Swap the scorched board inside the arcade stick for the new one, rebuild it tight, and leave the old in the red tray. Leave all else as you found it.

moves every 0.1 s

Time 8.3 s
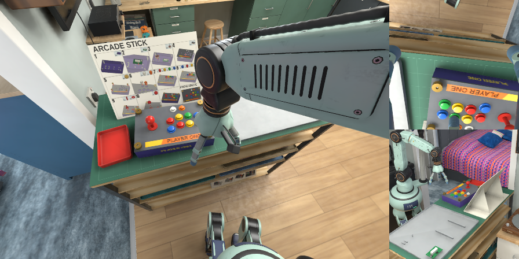C556 R511598305501600500401501513142t500418647i571541647m429541647e553505236

hold
R500498500
R500492500e500493499
R500485500e499485499
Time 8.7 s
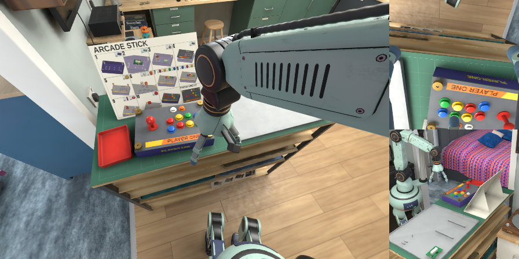C556 R511598305501600500401501513142t500418647i571541647m429541647e553506236

R500479501e499480499
R500475501e500480498
R500476500e500480498
R500477500e500480499
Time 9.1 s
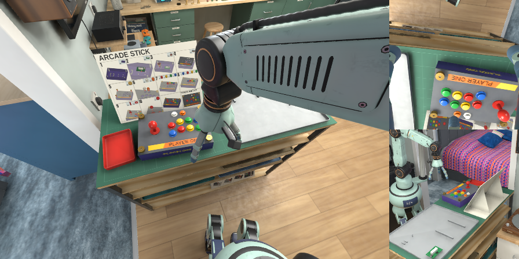C556 R511596306501600500401500513142t500418647i571541647m429541647e553506236

R500481500e499480500
R500480500e499480500
R500479501e499479500
R500479501e499479500
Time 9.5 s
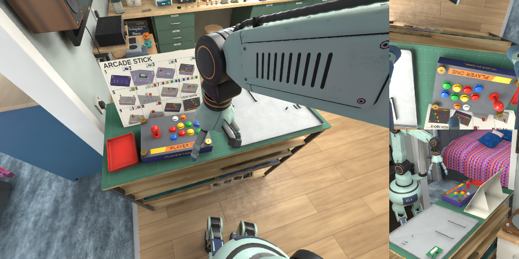C556 R511595307501600500401500513142t500418647i571541647m429541647e553506237

R500480500e499479500
R500481500e499478500
R500482500e499477501
R500487500e498477502
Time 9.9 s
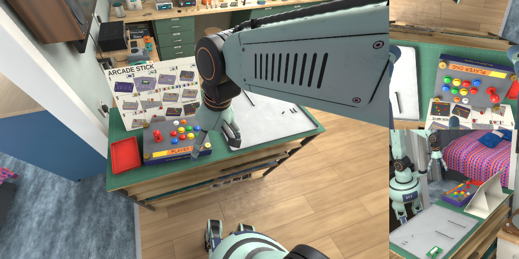C556 R511597307501600500401501513142t500418647i571541647m429541647e553506237

R500494499e498484502
hold
hold
hold
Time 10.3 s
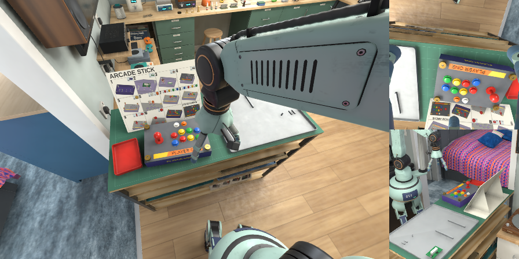C556 R511599307501600500401501513142t500418647i571541647m429541647e552505238

hold
hold
hold
hold
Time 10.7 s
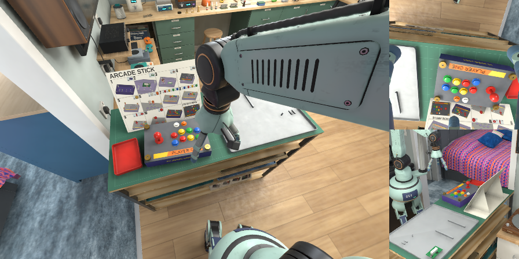C556 R511599307501600500401501513142t500418647i571541647m429541647e552505238

hold
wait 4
R500500500
Rt500501500i499500500m501500500
R496500502500504500500t500512500i490494500m510494500
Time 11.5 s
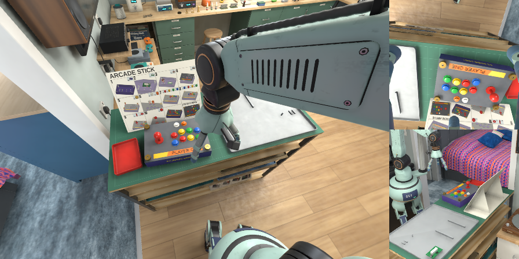C556 R511599307501600500401501513142t500419647i570540647m430540647e552505238

R490500506500511500500
R480501511500520500500t500510499i491495499m509495499
R471502517500528500500t500507499i491495499m509495499
R463502521500533500500t500506500i490495500m510495500
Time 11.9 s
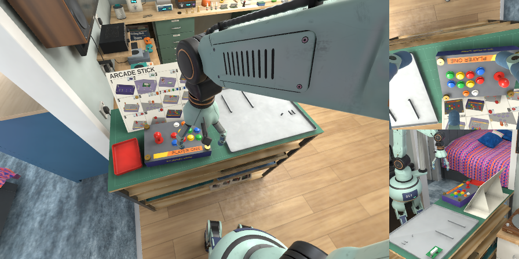C556 R501599312501600500411501545115t500434646i556533646m444533646e548506245

R458502524500534501500t500506500i490494500m510494500
R455503525500534501500t500506500i489494500m511494500
R455503526500533501500t500507500i490494500m510494500
R454503526500533501500t500508500i490494500m510494500
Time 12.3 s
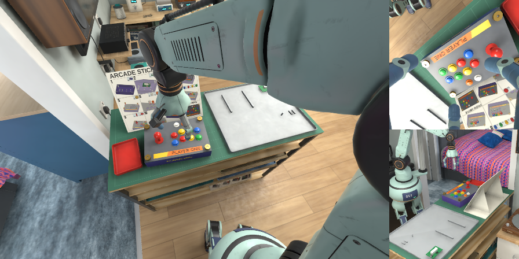C556 R481600323501600499445501583091t500442646i544526647m456525647e535511259

R454503526501533501500t500508500i490494500m510494500
R457503524501533501500t500509500i490494500m510494500
R460502522501534501500t500509500i490494500m510494500
R467501519500530501500t500511500i495497500m505497500
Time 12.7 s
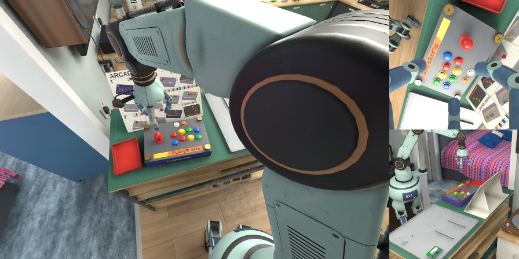C556 R463601333500600500491500600065t500453646i532519647m468519647e522520270

R475501514500522501500t500512500i496497500m504497500
R486501509501513500500t500512500i496497500m504497500
R495500503501506500500t500511500i495497500m504497500
R499500500t500505500m504498500
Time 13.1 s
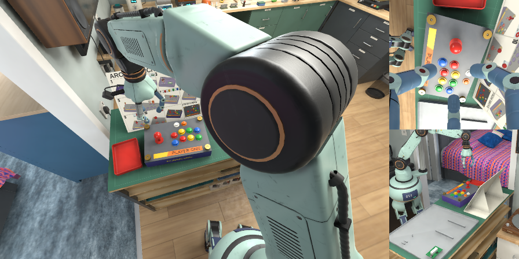C556 R458601336500600500508500600048t500467647i528516647m472516647e516525274

Rt500501500i499500500m501500500
Rt500508498i488494496m512494496
Rt500502499i498499499m502499499
Rt500509497i489494496m511494496
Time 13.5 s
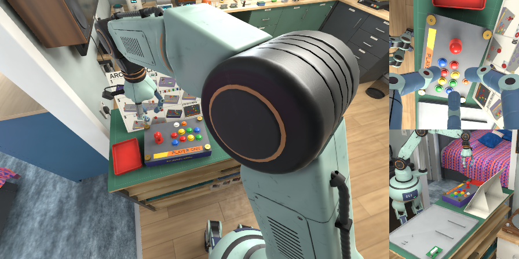C556 R458601336500600500508500600036t500472645i521512645m478513645e516525274

Rt500498501i505503502m495503502
hold
hold
Rt500500501i501500501m499501501
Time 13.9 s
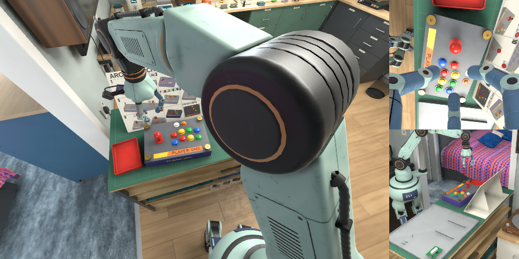C556 R458601336500600500508500600043t500471646i525515647m475515647e516525274

Rt500512496i484491493m516491493
Rt500504500i497498500m503498500
Rt500515494i481489491m519489491
Rt500498501i502501502m498501502
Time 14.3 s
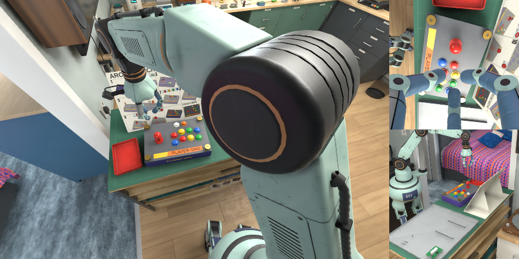C556 R458601336500600500508500600015t500482643i512507642m488507642e516525274

Rt500495502i506504503m494503503
Rt500492504m489506505
hold
hold
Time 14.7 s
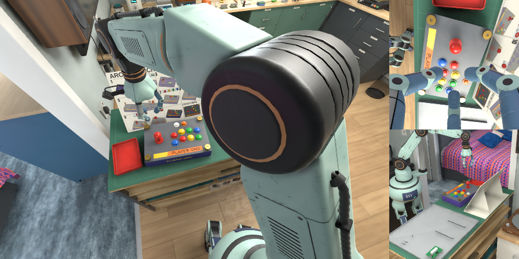C556 R458601336500600500508500600034t500475647i521513647m479512646e516525274

R500507500500502500500t500495500i505503500m495503500
R499515501500505500500
R499524501500508500500i504502500
R499529501500510500500
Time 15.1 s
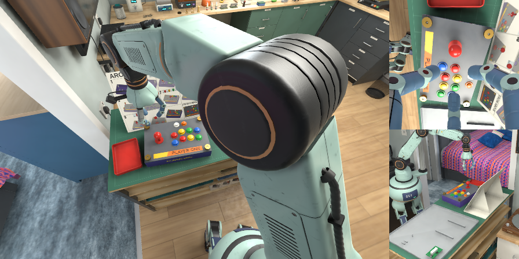C556 R458609337500600500517500599043t500470647i525515647m474515646e516526275

R499531501500511500500
R499531501500512500500
R499531501500512501500
R499530501500511501500
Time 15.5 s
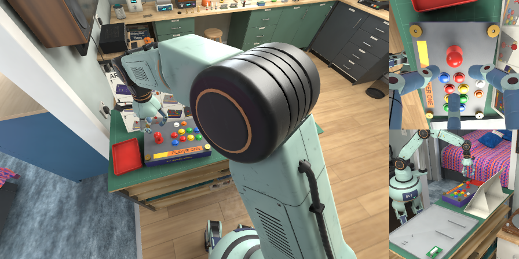C556 R457623337500600500534500594044t500470647i526515647m474515646e513529278

R499524501500509500500
R499518501500506500500
R499510500501503500500
hold
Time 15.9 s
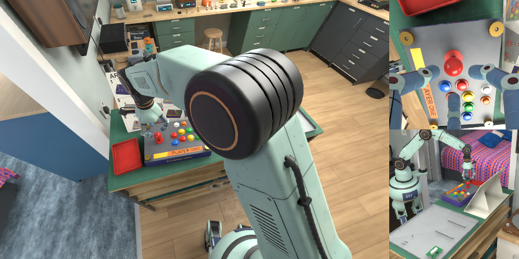C556 R457629337500600500541500591044t500470647i526515647m474515646e512532280

hold
hold
R500506501500524500500
R500512500499547500500
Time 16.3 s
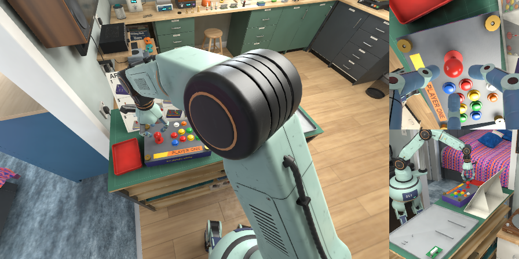C556 R457631338500600500562500579044t500470647i526515647m474515646e511532280

R501514500499555500500
R501514500500557500500
R500514500500556500500
R500514499500556500500
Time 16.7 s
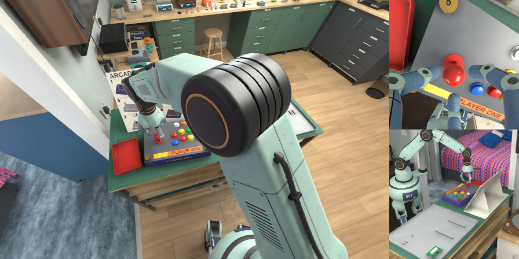C556 R457637337500600500600500507044t500470647i526515647m474515646e510534282

R500513500500557500500
R500510500500553500500t500505500i496497500m504498500
R500506500500532500500
R500503500500512500500t500505500i496497500m504498500
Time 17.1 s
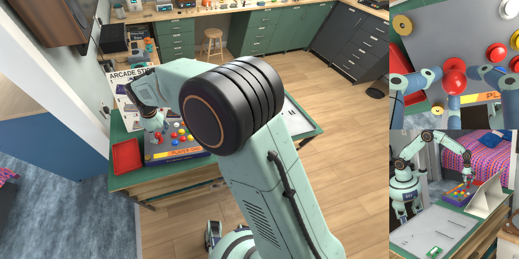C556 R457641337500600500585500448036t500474647i523513647m477513646e509536283

R500502500t500505500i495498500m504498500
Rt500505500i495498500m504498500
Rt500501500i499499500m502499500
Rt500503498i496497498m504497498
R500500500500496500500t500506497i492495496m508495496
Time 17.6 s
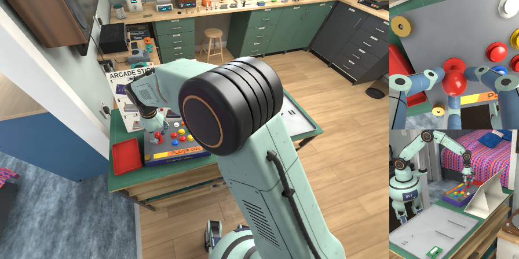C556 R457641337500600500585500447031t500477647i520511647m479512647e509536283

R500500500500475500500t500508497i489494495m511494495
R500499500500452500500t500508497
R500499499500442500500i491494496
R500499499501441500500t500508497i490493495m512495495
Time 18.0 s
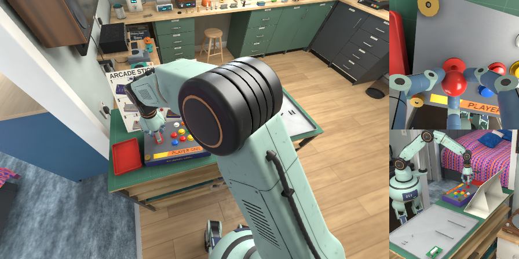C556 R457641337500600500600500504029t500478646i519511646m480511646e509536283

R500499500501441500500
R500499500500440500500
R500499500500439500500
R501499500500440500500
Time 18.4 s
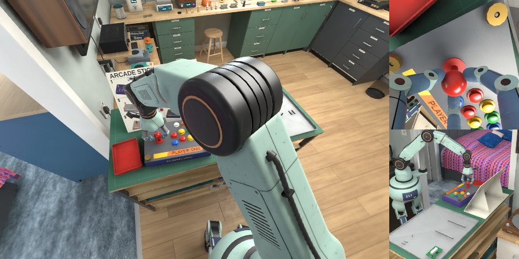C556 R457641337500600500559500581029t500478646i519511646m480511646e509536283

R501499500500441500500
R500499500500440500500
R500499501500440500500
R500499501500441500500
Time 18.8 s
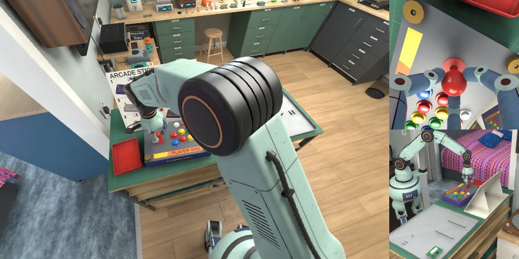C556 R457641337500600500475500597029t500478646i519511646m480511646e509536283

R500499500500440501500
R500499500500440501500
R500499500500440500500
R500499500501440500500
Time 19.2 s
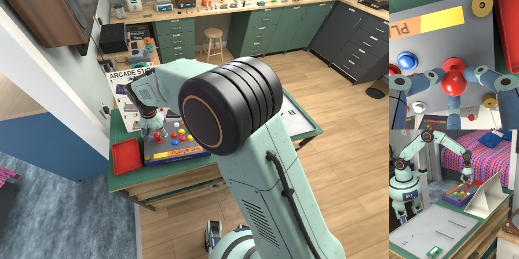C556 R457641337500600499409500541029t500478646i519511646m480511646e509536283

R500499500501440500500
R500499500500440500500
R500499501500440500500
R500499500500441500500
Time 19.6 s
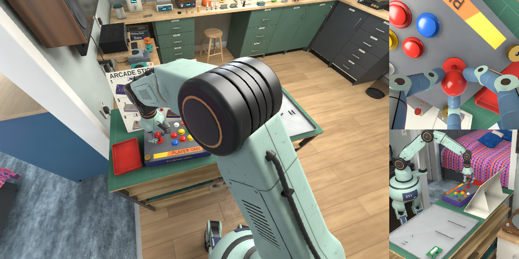C556 R457641337500600500411500454029t500478646i519511646m480512646e509536283

R500499500500440500500
R499499500500439501500t500507497i492496496m508495496
R499499500500441501500t500502499i497498499m503498499
R500499500501449500500t500499500i501501500m499501500
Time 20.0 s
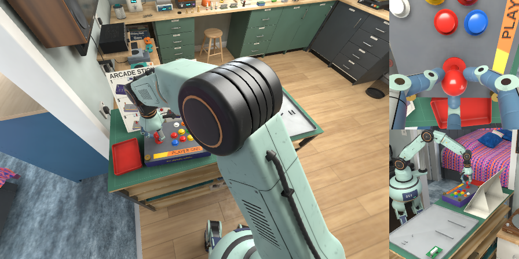C556 R457641337500600500481500402029t500478646i520511646m480511646e509536283

R500499500501490500500t500497500i503501500m497502500
R500500500500535500500t500495500i504502500m496503500
R500500500499555500500t500493500i506503500m495503500
R500500500499559500500t500495500i504503500
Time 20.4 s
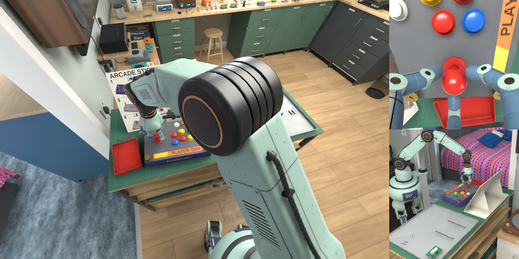C556 R457641337500600500455500411039t500472646i524513647m476514646e509536283

R500500500500560500500
R500500500500559500500
R500500500500559500500
R500500500499559500500
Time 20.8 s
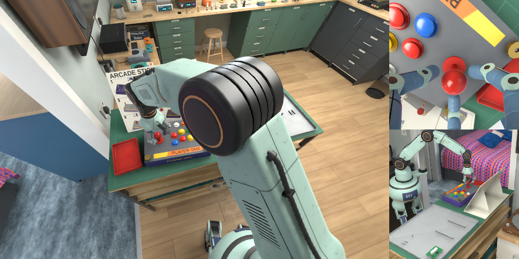C556 R457641337500600500402500479045t500470646i526515647m474515646e509536283

R500500500499560500500
R500500500499560500500
R500500500500560500500
R500500500500560499500
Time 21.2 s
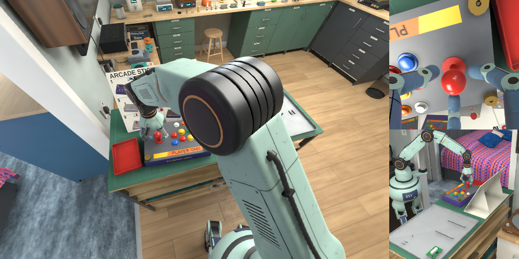C556 R457641337500600500423500564045t500470646i526515647m474515646e509536283

R500500500499559500500
R500500500500560500500
R500500500500560500500
R500500500500559500500
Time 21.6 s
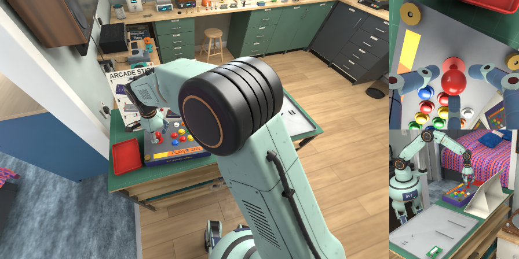C556 R457641337500600500502500600045t500470646i526515647m474515646e509536283

R500500500500559500500
R500500500500560500500
R500500500500559500500
R500500500499560500500
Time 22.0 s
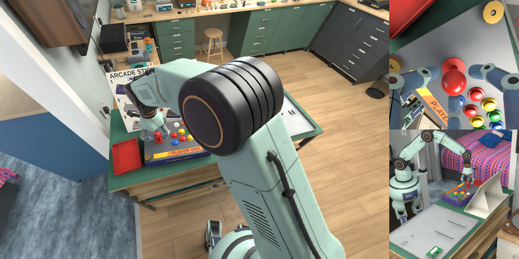C556 R457641337500600500579500562045t500470646i526515647m474515646e509536283

R500500500499560500500
R500500500500559500500t500505500i496498500m504497500
R500500500500560500500t500510500m508495500
R500500499500555500500t500504500i496498500m505497500
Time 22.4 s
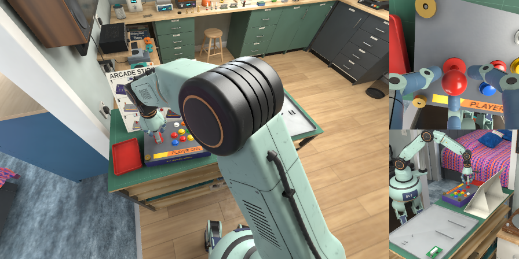C556 R457641337500600500597500477037t500474646i524514647m477513646e509536283

R500500500500535499500t500505500i496498500m504498500
R500500500500513499500t500499500i496498500m499500500
Rt500501500i498499500m501500500
Rt500503499i496498498m505497498
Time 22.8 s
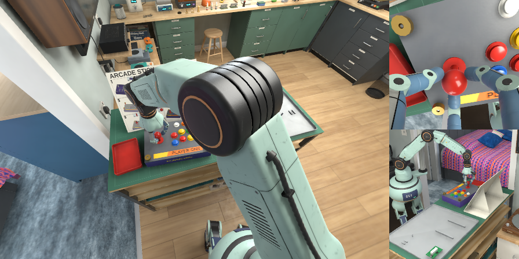C556 R457641337500600500585500448032t500476647i521512647m479512647e509536283

R500500500500496500500t500505498i495497497m506496497
R500500500500475500500m506496497
R500500500500452501500t500505498i494496497m507496497
R500499500500442501500t500506498i493495497m508496497
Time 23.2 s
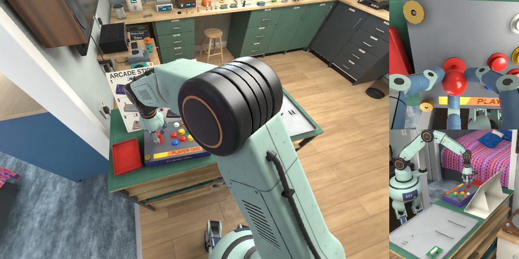C556 R457641337500600500598500482030t500477646i520512646m480511646e509536283

R500499500500440500500t500507497i492494496m510496496
R500499500501441500500t500508497i491494496m511495496
R500499500501440500500t500509496i490493495m512494495
R500499500500439500500
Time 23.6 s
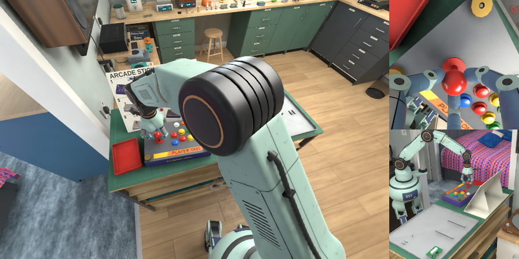C556 R457641337500600501576500565029t500478646i519512646m480511646e509536283

R500499500500440500500
R500499500500440501500
R500499500500440500500
R500499500500440500500
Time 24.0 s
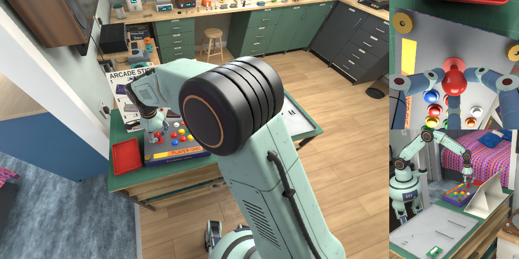C556 R457641337500600500496500600029t500478646i520512646m481511646e509536283

R500499500500440500500
R500499500500440500500
R500499500500441500500
R500499500500440501500
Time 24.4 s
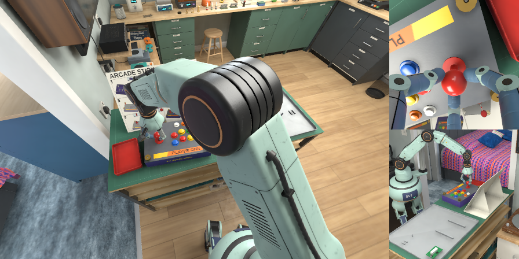C556 R457641337500600500419500559029t500478646i519511646m481511646e509536283

R500499500500441501500
R500499500500440500500
R500499500501440500500
R500499500501440500500
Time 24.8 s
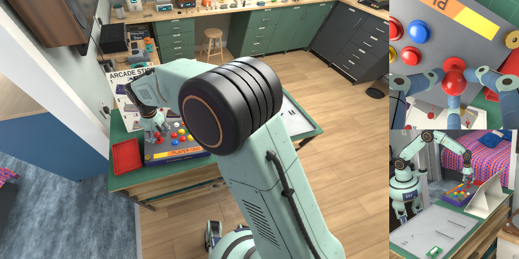C556 R457641337500600500403500474029t500478646i520511646m481511646e509536283

R500499500500440500500
R500499500500440500500
R500499500500440500500t500506498i493495497m509496496
R500499500501440500500t500502499i497498499m503499499
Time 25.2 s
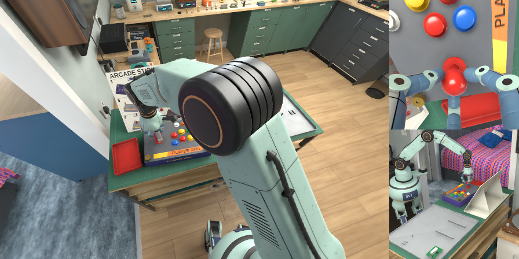C556 R457641337500600500460500408029t500478646i520511646m481511646e509536283

R500499500501449500500t500499500i501501500m499500500
R500499500500490500500t500497500i503501500m497501500
R500500500499534500500t500495500i504502500m496503500
R500500500500555500500t500494500i505503500m495503500
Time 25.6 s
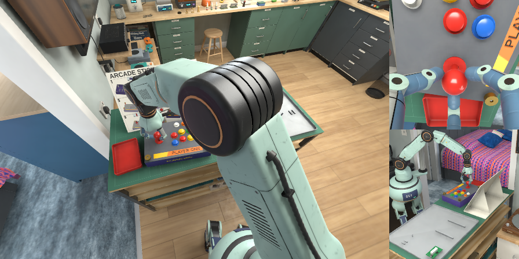C556 R457641337500600500476500403035t500475646i522513646m478512646e509536283

R500500500500559500500i503502500
R500500499500560500500
R500500500500560500500i501500500
R500500500499560500500
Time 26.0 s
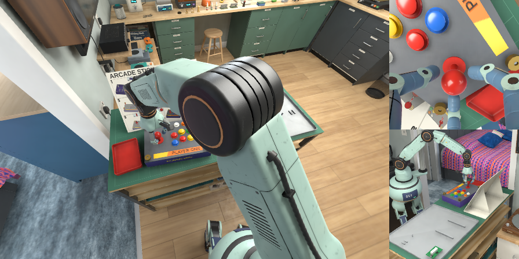C556 R457641337500600500409500458043t500470646i525515646m474515646e509536283

R500500500499559500500
R500500500500560500500
R500500500500559500500
R500500500499559500500
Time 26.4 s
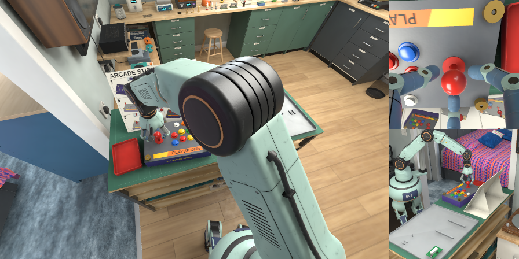C556 R457641337500600500410500544044t500470646i526515646m474515646e509536283

R500500500499560500500
R500500500500560500500
R500500500500559500500
R500500500500560500500
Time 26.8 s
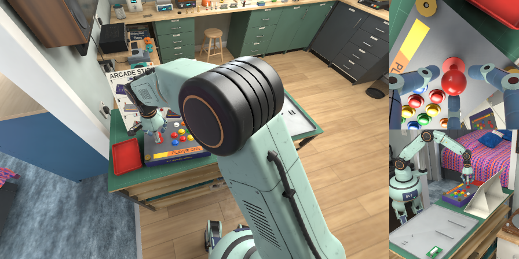C556 R457641337500600500478500598044t500470646i526515646m474515646e509536283

R500500500500560500500
R500500500499559500500
R500500500499560500500
R500500500500560500500
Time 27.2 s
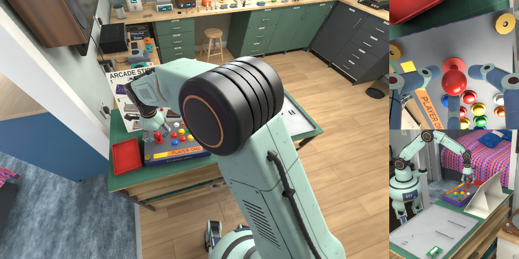C556 R457641337500600500563500578044t500470646i526515646m474515646e509536283

R500500500500559500500
R500500500500559500500
R500500500500560499500t500505500i496498500m505498500
R500500500500559499500t500501500i499500500m502499500
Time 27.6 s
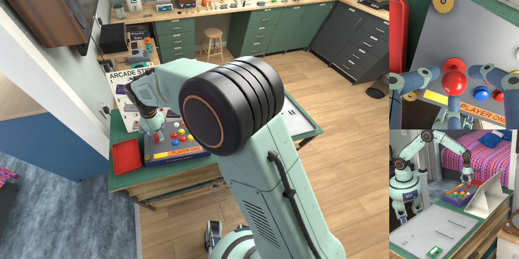C556 R457641337500600500600500500042t500471646i525514646m475515646e509536283

R500500500500556500500t500504499i494497498m506497498
R500500500500535500500t500504500i497498500m504498500
R500500500500513500500t500503501i498498501
Rt500503501i499499501m502499501
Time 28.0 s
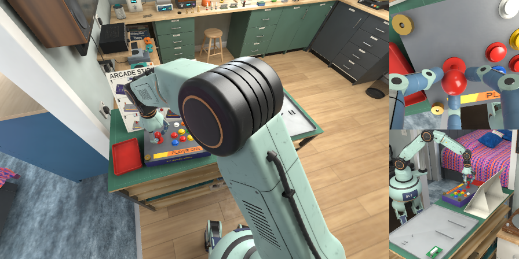C556 R457641337500600500586500449033t500476646i521512646m479512646e509536283

Rt500504501i497498501m498501501
R500500500500495500500t500501499i498499499m502499499
R500500500500475500500t500504498i495497498m507496497
R500500500500453500500t500506497i492495496m510494496
